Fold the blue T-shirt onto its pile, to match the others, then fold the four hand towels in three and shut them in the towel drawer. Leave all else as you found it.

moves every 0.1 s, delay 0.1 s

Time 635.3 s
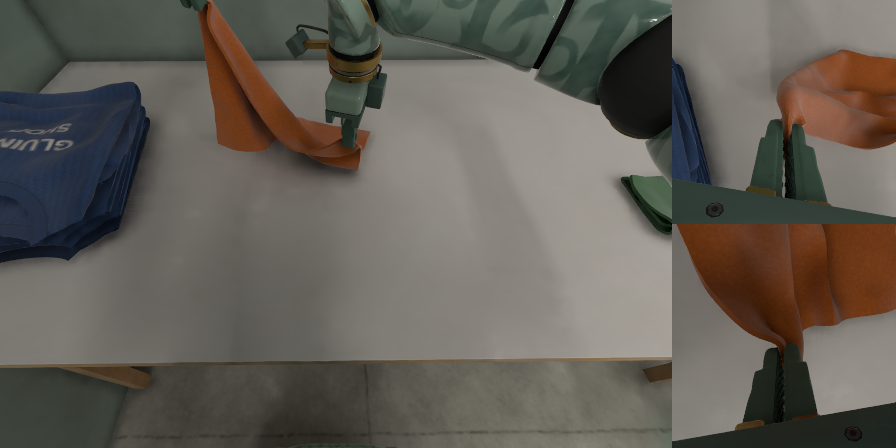C555 R502582355500599511526490596004e560528306 L451538364497593537593515468005e404511295 E500554

R511468506504496500500 L495495502501518506500
R511468507504497499500 L494495503501518506500
R511469508504497499500 L494495503501517507500
R513470508505497499500 L494494503501517507500
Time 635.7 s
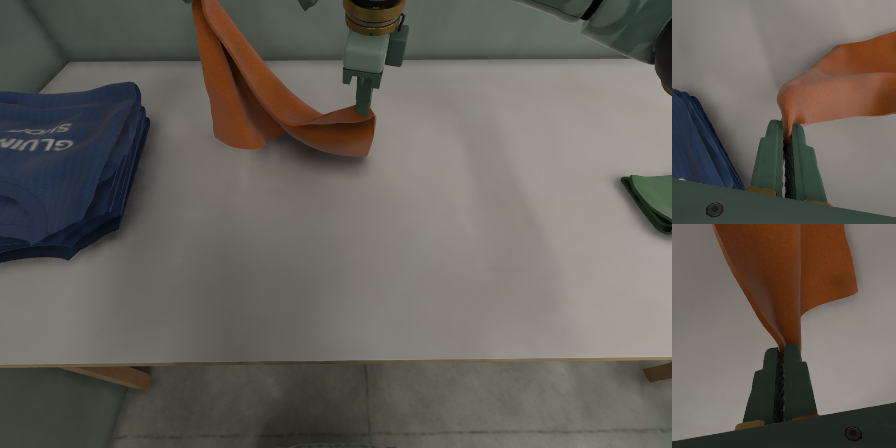C555 R507568358500599516521484596004e563520305 L448536366499592538580524445005e403513296 E500554

R514470509506496499500 L495494504501517507500
R514470510507496499500 L494494504501517508500
R514471511507496499500 L494494505502517508500
R516472511507495498500 L494493505502516508500
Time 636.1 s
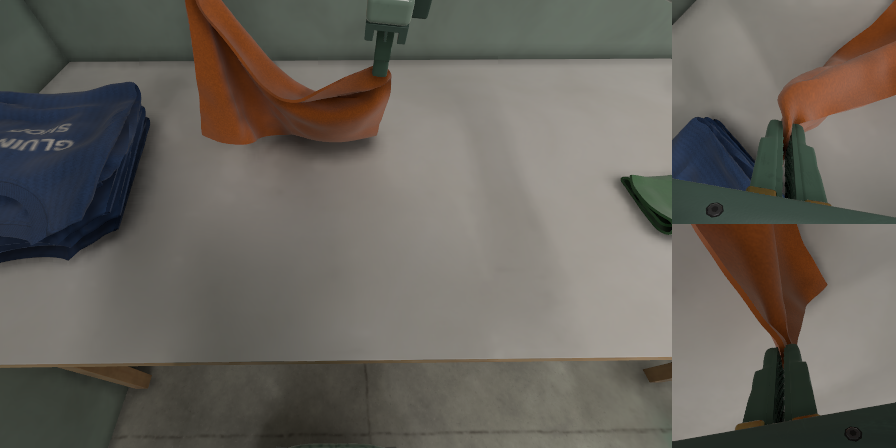C555 R512555362500597524516476596003e567513303 L446534368499592540561532427005e403514296 E500554

R516472512507495498500 L494493505502516508500
R517472513507496498500 L494493505502516508500
R517472513507496498500 L493493506502517508500
R516472513507495498500 L493493506502517508500
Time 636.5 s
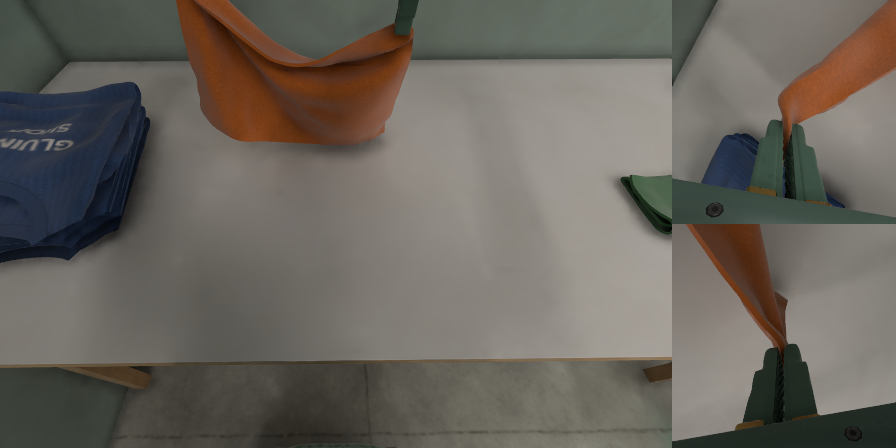C555 R519543368500594534509466594003e570507300 L443531370499591542538540416005e404515297 E500554

R516472513507495498500 L494493506502516508500
R516473512507496499500 L494493505502516508500
R514478510506497499500 L495494504502513507500
R510484507504497499500 L496496503502509505500
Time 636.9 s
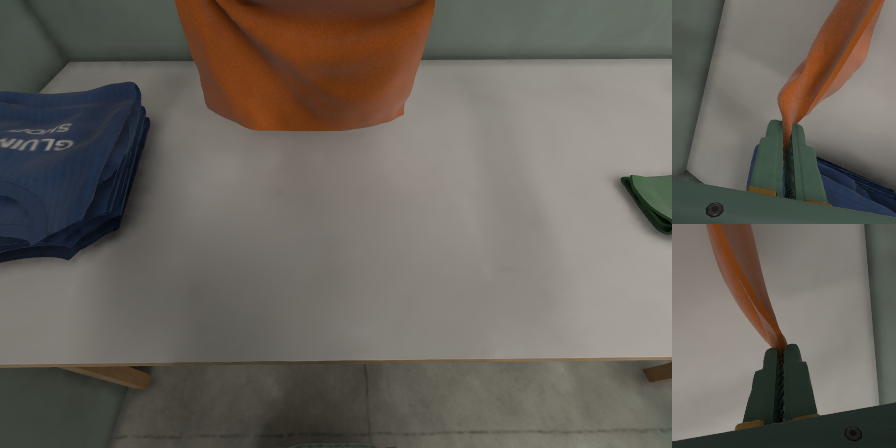C555 R526532373500590543501457590003e572503298 L440528373499589545511545411005e405516297 E500554

R505491504 L498497501501505503500
hold
L499499499
hold
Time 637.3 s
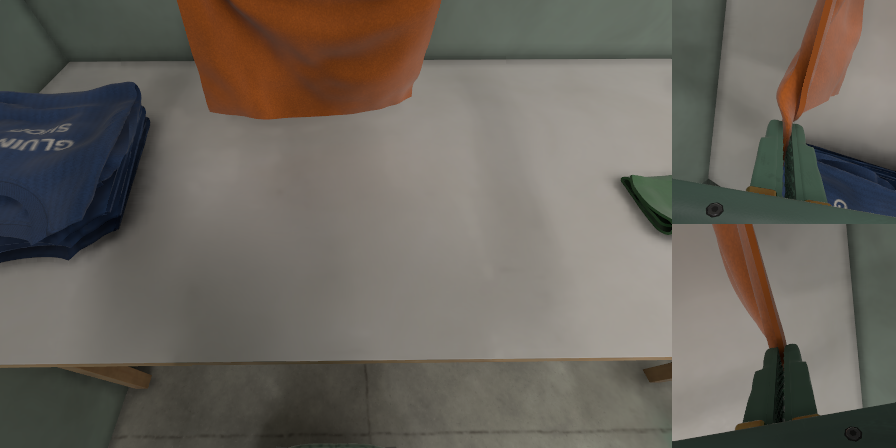C555 R529527375499589546499454589003e573502297 L440527374499589546501546411005e405516297 E500554

hold
hold
hold
hold
